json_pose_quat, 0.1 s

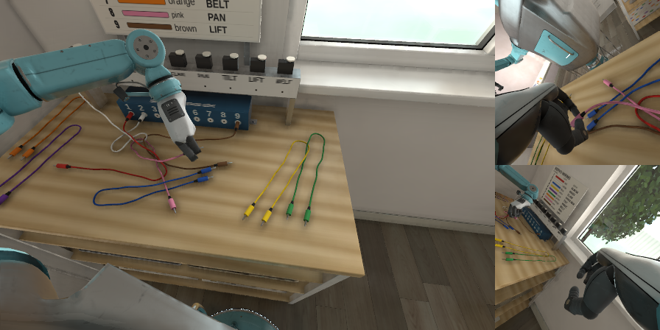R 433 -303 255, 16 23 -96, 76 59 27, 10, tips 17 29 106, 18 65 107, 6 44 74. L 435 273 68, 10 -13 -99, 63 77 -4, 1, tips 17 -35 106, 18 -56 108, 6 -45 62. Base. Camera 182 28 450, 56 23 -79, 38 -92 0
{"right": {"position": [0.433, -0.303, 0.255], "rotation": [0.022, 0.428, 0.893, 0.140], "gripper": 0.010, "thumb": [0.017, 0.029, 0.106], "index": [0.018, 0.065, 0.107], "middle": [0.006, 0.044, 0.074]}, "left": {"position": [0.435, 0.273, 0.068], "rotation": [0.068, 0.334, 0.939, -0.047], "gripper": 0.001, "thumb": [0.017, -0.035, 0.106], "index": [0.018, -0.056, 0.108], "middle": [0.006, -0.045, 0.062]}, "base": [0.000, 0.000, 0.000]}

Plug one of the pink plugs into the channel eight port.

{"right": {"gripper": 0.011, "middle": [0.006, 0.044, 0.073]}, "left": {"position": [0.464, 0.268, 0.065], "rotation": [0.064, 0.195, 0.978, -0.045], "gripper": 0.000, "thumb": [0.019, -0.045, 0.100], "index": [0.021, -0.046, 0.102]}}
